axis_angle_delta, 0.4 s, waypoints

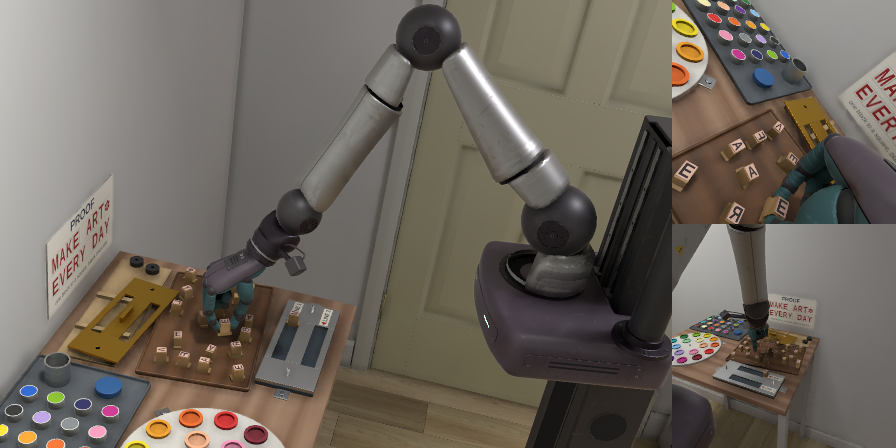R 566 -27 54, -1 0 -100, 96 27 -1, 5, tips 15 32 124, 16 60 125, 7 44 68, -10 40 60, -21 39 55. Base. Camera 532 1216 1005, -9 -86 -51, -99 2 14

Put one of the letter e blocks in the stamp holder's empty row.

position: -2.3 -1.1 1.3; rotation: 0.00 -0.01 1.00 21.5; gripper: 0.0; thumb: 0.1 0.7 -0.2; index: 0.1 -0.6 -0.2; middle: 0.0 0.0 -0.3; ring: 0.0 0.0 -0.1; little: 0.1 0.1 -0.2
base: 0.0 0.0 0.0
